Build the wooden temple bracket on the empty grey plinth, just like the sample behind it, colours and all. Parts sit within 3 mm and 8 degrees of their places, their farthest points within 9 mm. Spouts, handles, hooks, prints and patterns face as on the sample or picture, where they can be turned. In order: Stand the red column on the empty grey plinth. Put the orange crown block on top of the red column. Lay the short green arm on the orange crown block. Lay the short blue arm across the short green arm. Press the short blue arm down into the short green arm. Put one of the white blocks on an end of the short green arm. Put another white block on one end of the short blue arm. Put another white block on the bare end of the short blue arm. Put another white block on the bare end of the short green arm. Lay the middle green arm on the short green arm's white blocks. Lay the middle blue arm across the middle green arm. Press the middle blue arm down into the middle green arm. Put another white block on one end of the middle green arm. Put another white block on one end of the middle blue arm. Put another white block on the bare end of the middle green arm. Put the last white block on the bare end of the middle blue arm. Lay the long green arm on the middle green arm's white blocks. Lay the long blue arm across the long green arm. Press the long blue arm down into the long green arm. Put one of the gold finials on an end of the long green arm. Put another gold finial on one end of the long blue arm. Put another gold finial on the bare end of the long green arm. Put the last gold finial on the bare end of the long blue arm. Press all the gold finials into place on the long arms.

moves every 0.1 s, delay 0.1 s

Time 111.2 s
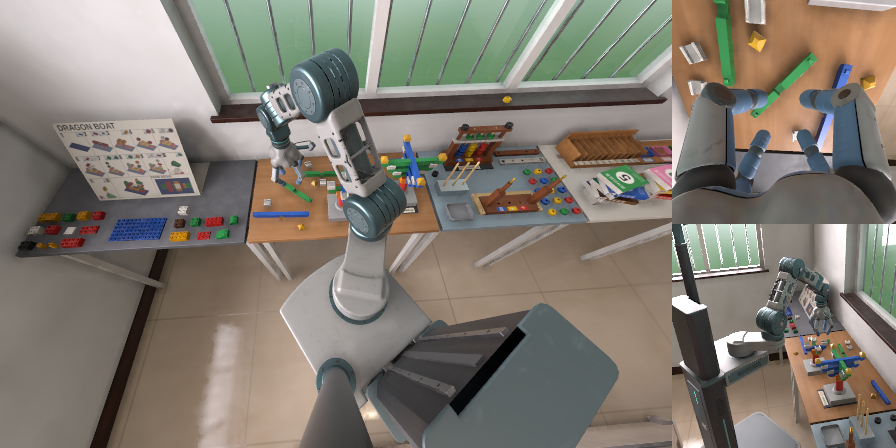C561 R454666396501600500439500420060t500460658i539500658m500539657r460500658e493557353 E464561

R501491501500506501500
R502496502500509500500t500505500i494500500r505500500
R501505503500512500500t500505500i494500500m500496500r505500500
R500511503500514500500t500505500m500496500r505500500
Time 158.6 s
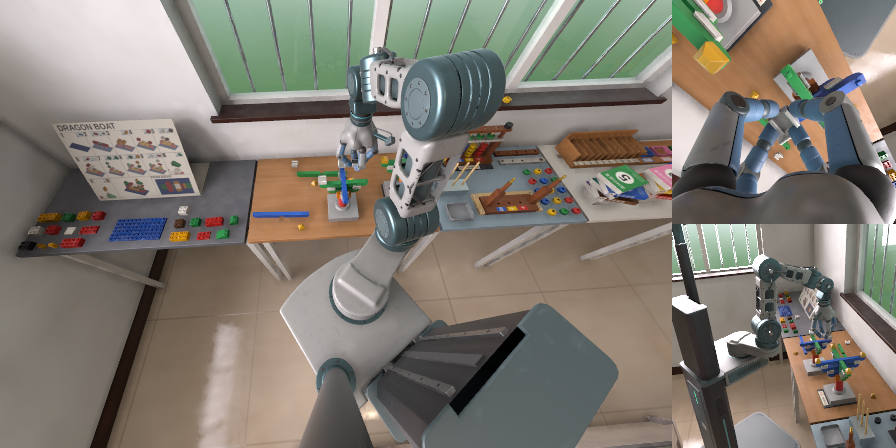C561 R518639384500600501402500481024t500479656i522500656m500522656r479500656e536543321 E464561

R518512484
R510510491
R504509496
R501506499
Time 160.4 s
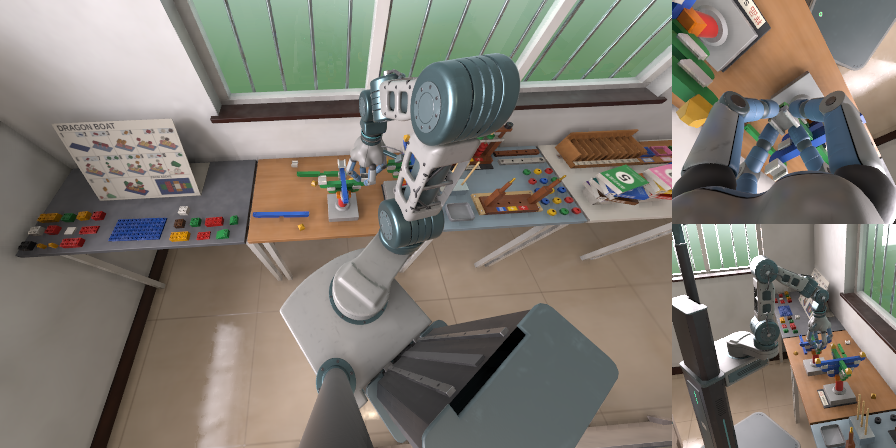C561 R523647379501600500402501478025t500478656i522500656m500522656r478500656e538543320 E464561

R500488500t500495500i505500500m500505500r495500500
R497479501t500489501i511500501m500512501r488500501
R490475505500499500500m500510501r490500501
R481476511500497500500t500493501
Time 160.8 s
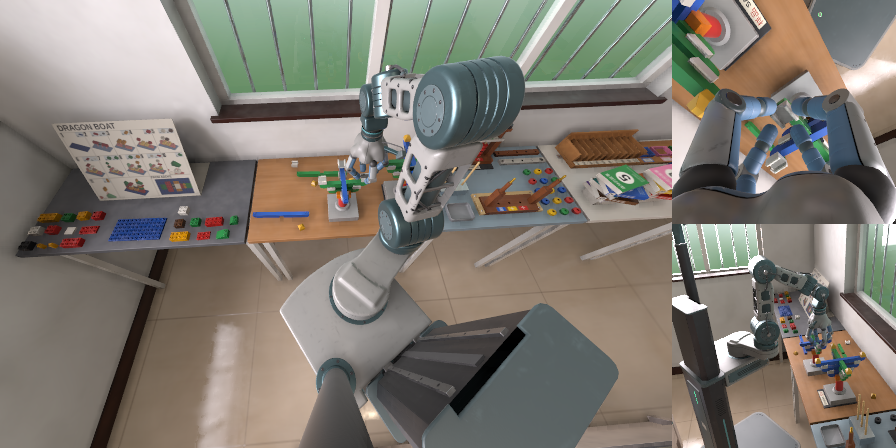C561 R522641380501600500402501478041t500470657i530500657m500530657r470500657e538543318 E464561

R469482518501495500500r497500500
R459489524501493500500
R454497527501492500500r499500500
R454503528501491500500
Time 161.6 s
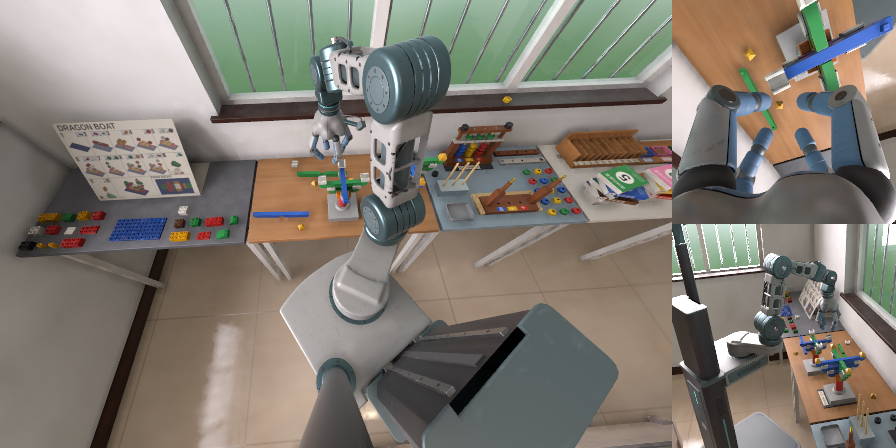C561 R489638400501600502410502456050t500465657i534500657m500535657r466500657e517547341 E464561

R459520529502489500500
R460523529502489500500
R462527529502489500500e472523530
R465529529502489501500e473526530
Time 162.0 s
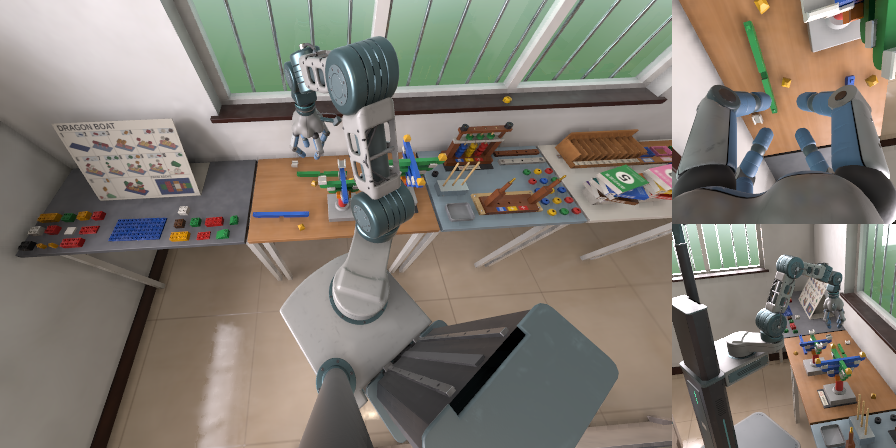C561 R472647412501600504418503442051t500465657i534500657m500535657r465500657e504555355 E464561

R469532529502490501500
R470535529502490500500
R473538529503491500500
R478540528502492500500
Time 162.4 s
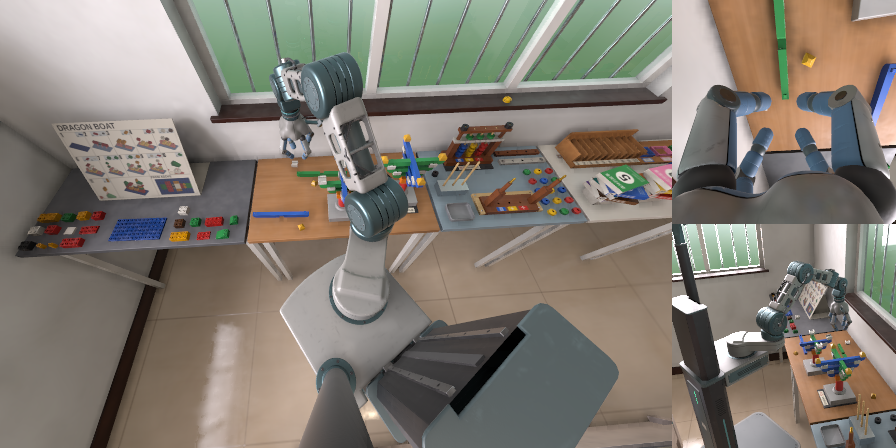C561 R460659423501600505427504432051t500465657i534500657m500535657r465500657e494564364 E464561

R484539526502494501500
R488537523502496501500
R493530517
R497523512
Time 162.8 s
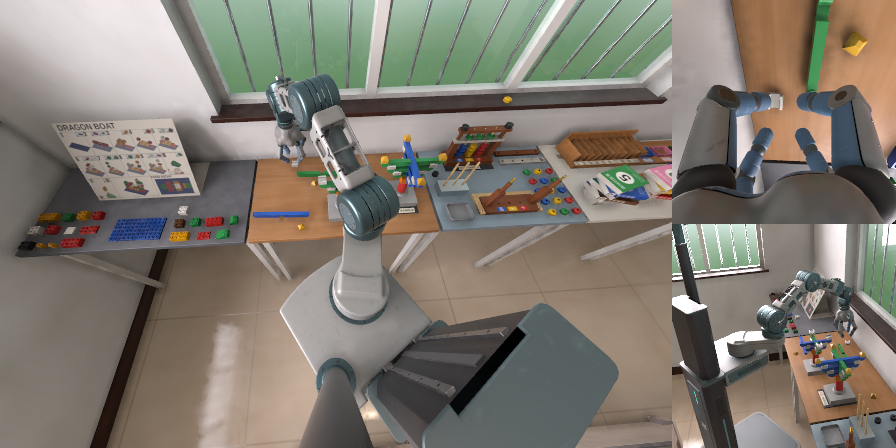C561 R451677434500600506434505425051t500465657i534500657m500535657r465500657e484581375 E464561

R499516509
R500512506
R500507503
hold
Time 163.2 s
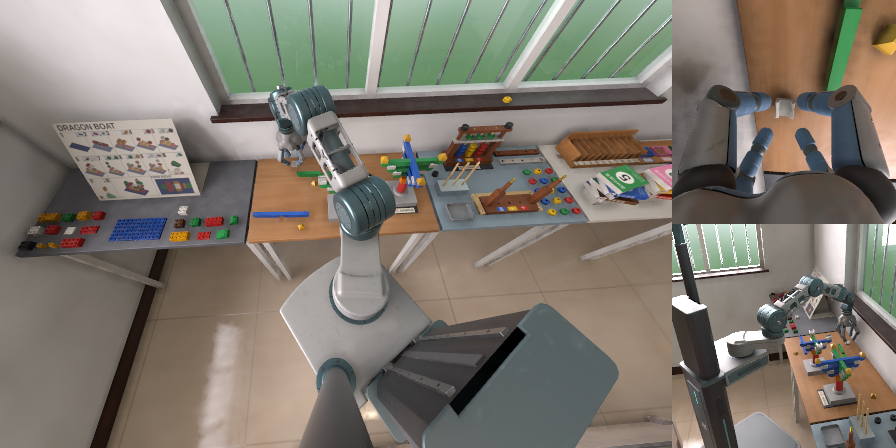C561 R451684438499600507433505426051t500465657i534500657m500535657r465500657e483585377 E464561

hold
R499506500500499500500
R498512500
R498514499500499499500
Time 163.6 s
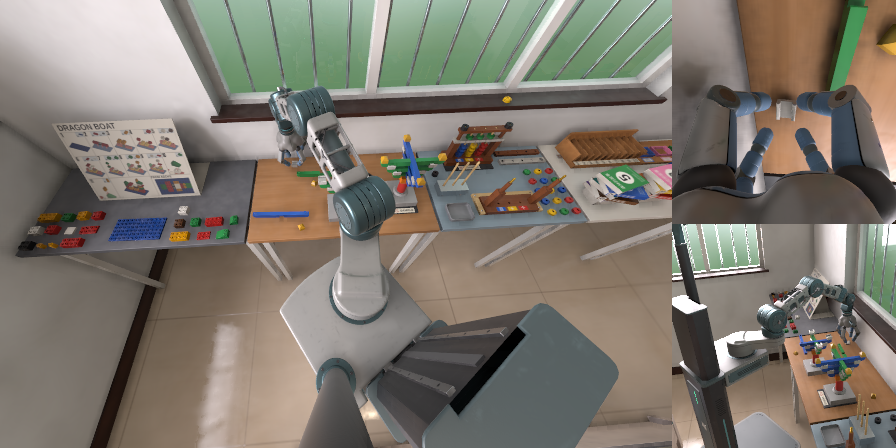C561 R450686438499600507434505425051t500465657i534500657m500535657r465500657e482587378 E464561

R500512500
R501510500
R501508501
R500504500
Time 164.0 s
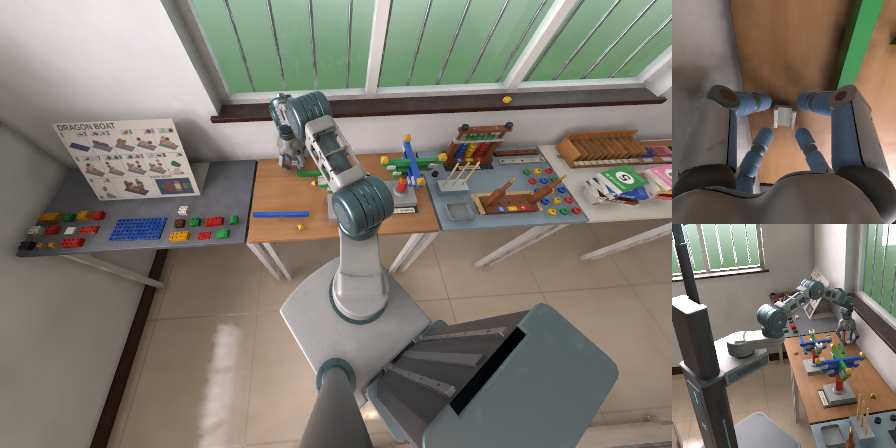C561 R450691438500600507435506425051t500465657i534500657m500535657r465500657e481590379 E464561

hold
Ri501500500m500500501
hold
Rt500505500i495500501m500496501r505500500
R500502500500500500500i490500500m500491500
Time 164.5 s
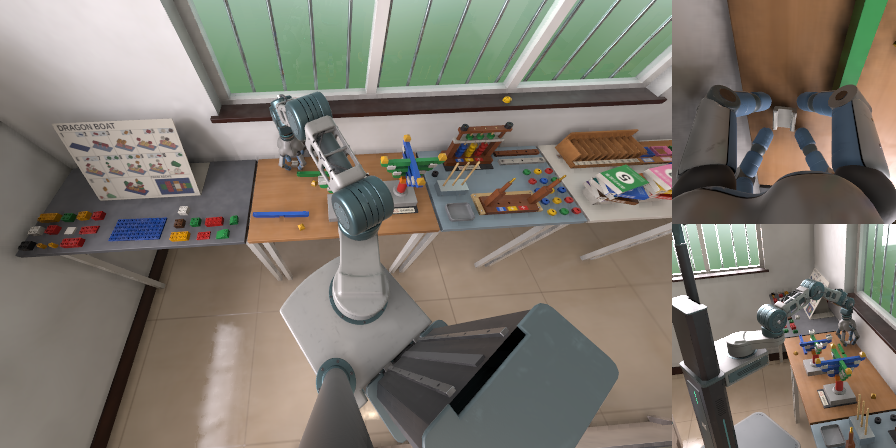C561 R450691438500600507435505425049t500466658i534500657m500534657r466500657e481590379 E464561

Rt500505500i494500500m500495500r505500500
Rt500505500i495500500m500495500r505500500
Rt500505500i497500500m500496500r505500500
Rt500502499i497500499m500497499r503500499
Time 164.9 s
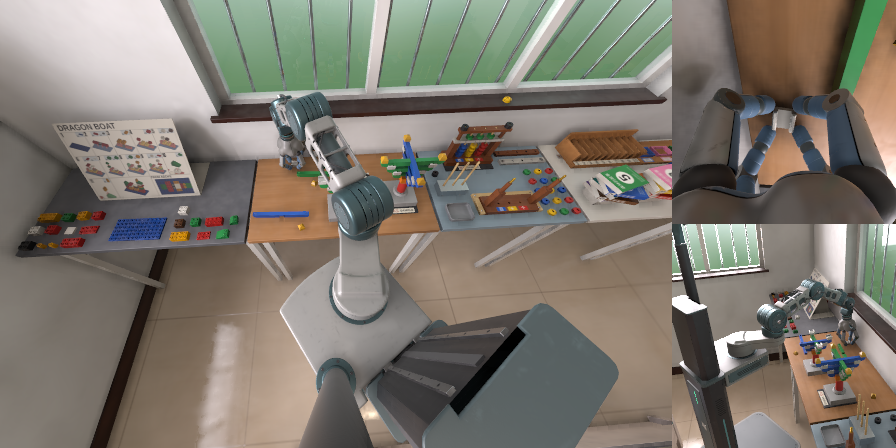C561 R450691438500600507435505425036t500473658i527500657m500528657r472500657e481590379 E464561

R500502500500500500500t500503499i494500498m500494498r505500498
R500502499496500500500i494500498
R500502498493500500500m500496499
R499502498
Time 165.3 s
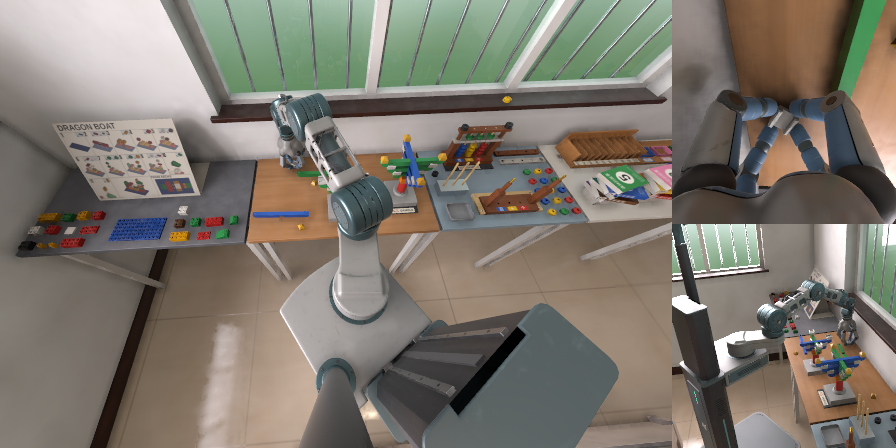C561 R450692437500600502435501424028t500476657i522500656m500523656r476500656e481592380 E464561

R500503499498500500500t500501500
hold
R500503499r502500500
hold
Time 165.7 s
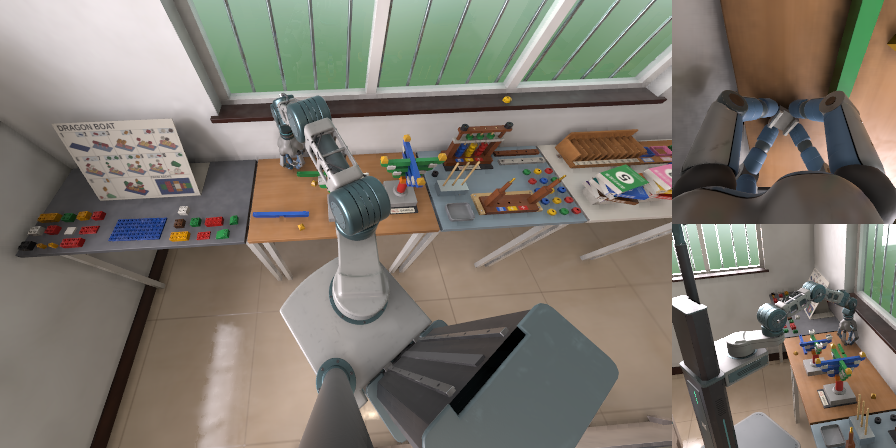C561 R450692437500600501434500424027t500476656i522500656m500523656r476500656e481593381 E464561

hold
Rt500503499i494500498m500495498r506500498
Rt500505498i491500497m500491497r509500496
R500497498r509500496
R500488496t500505498r509500496
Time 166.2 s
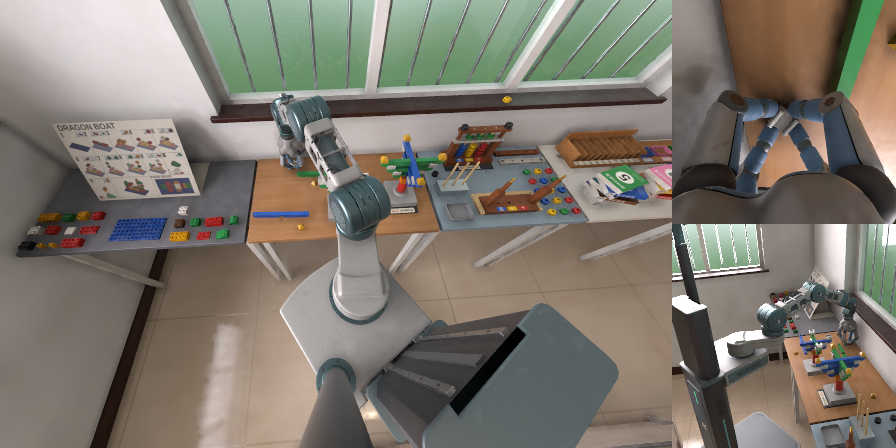C561 R450692437500600500435500424024t500477656i521500656m500521656r477500656e481593380 E464561

R502475493500501500500i492500496
R506464486500502500500
R511459479500505500500
R514458473499508500500e520460479
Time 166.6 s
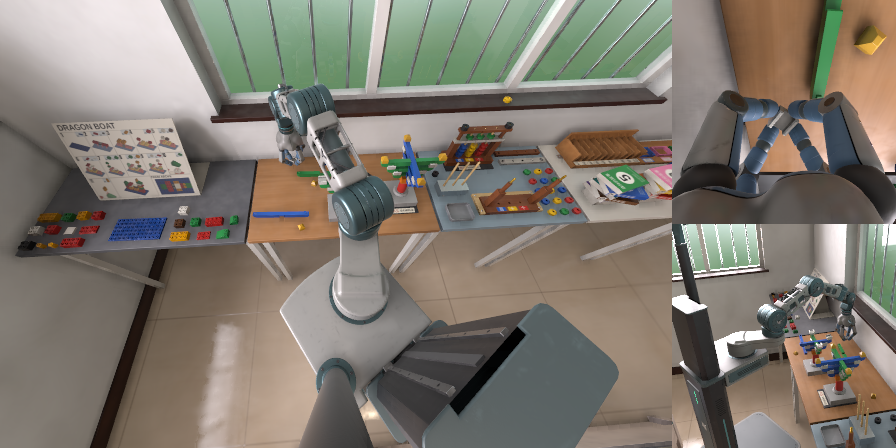C561 R452678431500600501432500427024t500477656i520500656m500521656r477500656e485580375 E464561

R517459470499511500500
R521461469499512500500
R523463467499513500500
R524465466499513499500
